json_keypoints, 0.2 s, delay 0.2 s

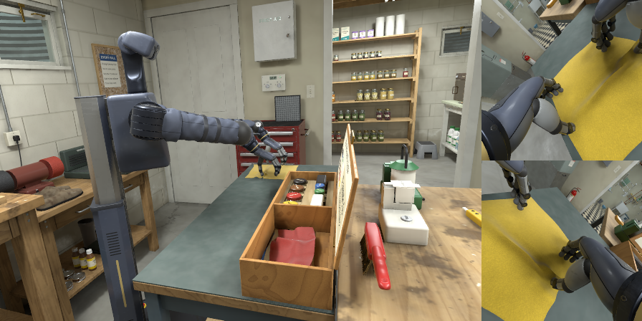R 607 97 -1, 3 -2 -100, 92 -39 3, 50, tips 15 14 125, 21 79 125, 4 79 125, -13 80 122, -28 81 110. L 710 247 5, 2 -2 -100, -63 78 -3, 75, tips 15 -2 124, 21 -92 126, 4 -92 126, -13 -92 121, -28 -93 108. Base. Camera 40 -1208 432, 30 92 -25, 94 -33 -7
{"right": {"points": [603.4, 99.4, 118.6, 574.7, 111.0, -2.5, 639.0, 83.6, -0.2], "thumb": [14.9, 14.0, 124.5], "index": [21.0, 79.1, 125.2], "middle": [3.9, 79.0, 125.4], "ring": [-12.5, 79.9, 121.6], "little": [-27.9, 81.2, 109.6]}, "left": {"points": [708.2, 249.7, 125.0, 680.7, 284.0, 3.7, 740.2, 210.1, 6.4], "thumb": [15.2, -2.1, 124.3], "index": [21.2, -91.9, 125.6], "middle": [3.9, -92.1, 125.7], "ring": [-12.7, -92.4, 121.4], "little": [-27.7, -93.4, 107.7]}, "base": [0.0, 0.0, 0.000]}

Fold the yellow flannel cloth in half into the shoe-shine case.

{"right": {"points": [603.5, 99.1, 118.4, 574.9, 110.7, -2.6, 638.9, 83.4, -0.3], "thumb": [14.7, 14.6, 124.5], "index": [20.9, 79.2, 125.2], "middle": [4.0, 79.1, 125.3], "ring": [-12.5, 79.4, 121.5], "little": [-27.8, 81.4, 109.5]}, "left": {"points": [707.9, 249.6, 118.6, 680.2, 284.0, -2.7, 739.8, 209.9, 0.0], "thumb": [15.1, -1.5, 124.8], "index": [21.1, -92.1, 125.5], "middle": [4.0, -92.7, 125.1], "ring": [-12.6, -92.0, 121.7], "little": [-27.6, -93.6, 107.7]}}
